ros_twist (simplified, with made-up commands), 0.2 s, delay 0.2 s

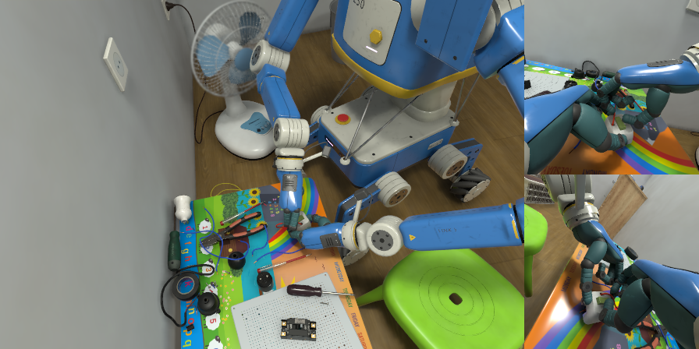R 421 179 224, 7 16 -98, 59 79 17, 6, tips 18 32 106, 18 62 107, 6 44 74. L 410 186 219, 4 -82 -57, -100 -5 0, 25, tips 15 -19 124, 14 -72 125, 6 -45 62. Base. Camera 609 566 950, -20 -60 -77, -90 43 -11

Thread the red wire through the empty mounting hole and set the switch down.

right_twist: {linear: {x: -0.005, y: -0.032, z: 0.131}, angular: {x: 0.01, y: 0.06, z: 0.02}}
right_gripper: {position: 0.007}
right_thumb: {thumb_x: 0.000, thumb_y: 0.000, thumb_z: 0.000}
right_index: {index_x: 0.003, index_y: -0.010, index_z: 0.000}
right_middle: {middle_x: 0.000, middle_y: 0.000, middle_z: 0.000}
left_twist: {linear: {x: 0.000, y: 0.000, z: 0.000}, angular: {x: 0.00, y: 0.00, z: 0.00}}
left_gripper: {position: 0.010}
left_thumb: {thumb_x: -0.004, thumb_y: 0.035, thumb_z: 0.023}
left_index: {index_x: -0.005, index_y: -0.027, index_z: 0.024}
left_middle: {middle_x: 0.000, middle_y: 0.000, middle_z: 0.000}
cmd_vel: {linear: {x: 0.000, y: 0.000}, angular: {z: 0.00}}
